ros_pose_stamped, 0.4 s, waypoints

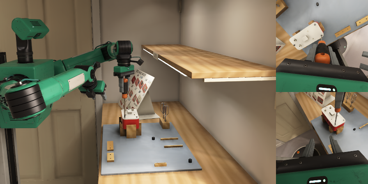R 419 -96 252, 20 74 -64, 96 -27 -1, 46. L 533 17 265, -1 1 -100, -59 -81 0, 33. Base. Camera 595 -1499 577, 0 98 -21, 100 -1 -1
right_pose: {position: {x: 0.4191, y: -0.0962, z: 0.2524}, orientation: {x: -0.724, y: -0.546, z: -0.335, w: 0.258}}
right_gripper: {position: 0.0464}
left_pose: {position: {x: 0.5332, y: 0.0170, z: 0.2647}, orientation: {x: -0.951, y: 0.310, z: 0.004, w: 0.002}}
left_gripper: {position: 0.0326}
base: {forward: 0.0000, left: 0.0000, turn_left: 0.000}

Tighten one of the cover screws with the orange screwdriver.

right_pose: {position: {x: 0.4193, y: -0.0962, z: 0.2522}, orientation: {x: -0.724, y: -0.545, z: -0.332, w: 0.261}}
left_pose: {position: {x: 0.5332, y: 0.0170, z: 0.2687}, orientation: {x: -1.000, y: 0.006, z: 0.002, w: 0.001}}
left_gripper: {position: 0.0227}
base: {forward: 0.0001, left: 0.0001, turn_left: 0.000}
